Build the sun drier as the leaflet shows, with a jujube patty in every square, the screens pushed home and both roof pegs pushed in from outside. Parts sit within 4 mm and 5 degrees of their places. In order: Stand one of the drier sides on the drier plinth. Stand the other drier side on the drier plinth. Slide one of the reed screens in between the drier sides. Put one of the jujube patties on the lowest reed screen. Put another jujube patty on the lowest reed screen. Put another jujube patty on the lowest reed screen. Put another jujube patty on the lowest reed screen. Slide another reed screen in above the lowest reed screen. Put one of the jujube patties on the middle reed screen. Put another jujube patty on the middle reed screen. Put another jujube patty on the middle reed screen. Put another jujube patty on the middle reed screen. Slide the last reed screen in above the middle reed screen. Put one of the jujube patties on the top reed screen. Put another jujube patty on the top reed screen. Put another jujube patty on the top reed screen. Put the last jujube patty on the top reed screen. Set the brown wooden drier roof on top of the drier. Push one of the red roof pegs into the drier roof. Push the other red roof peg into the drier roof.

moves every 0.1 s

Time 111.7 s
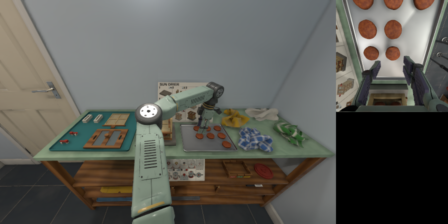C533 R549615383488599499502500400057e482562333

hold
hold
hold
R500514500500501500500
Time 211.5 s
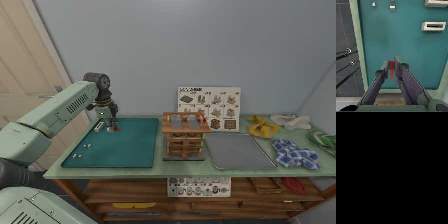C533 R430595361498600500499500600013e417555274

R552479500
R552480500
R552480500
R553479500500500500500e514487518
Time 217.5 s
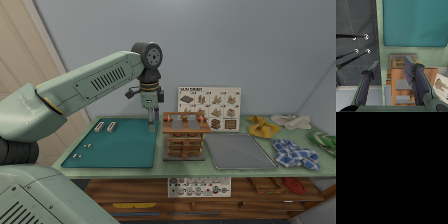C533 R483571339500600501499499600060e425539275

R494499463
R497500480
hold
R500500500
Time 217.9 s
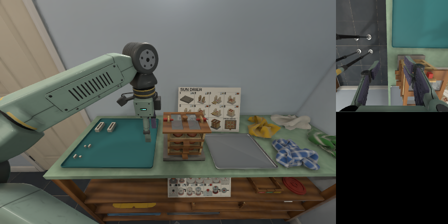C533 R482571329500600501499499600060e422540268

R500500500
hold
hold
hold
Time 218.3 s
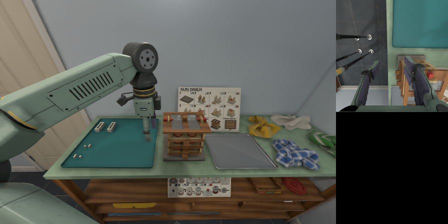C533 R481571329500600500499500600060e422540268

hold
hold
hold
hold
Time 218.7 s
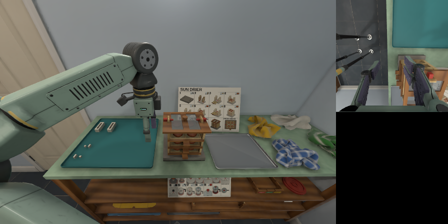C533 R482571329500600500499500600060e422540268

done
